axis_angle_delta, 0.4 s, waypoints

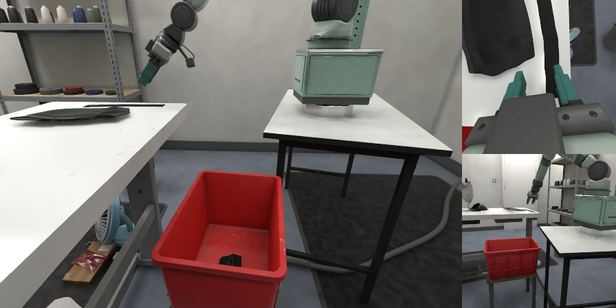R 219 -658 851, 7 -62 -78, -99 -14 2, 48. Camera 1005 -338 944, -91 -5 -40, -6 100 0

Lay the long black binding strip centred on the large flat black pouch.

position: -2.8 -2.6 0.4; rotation: -0.25 -0.24 -0.94 5.0
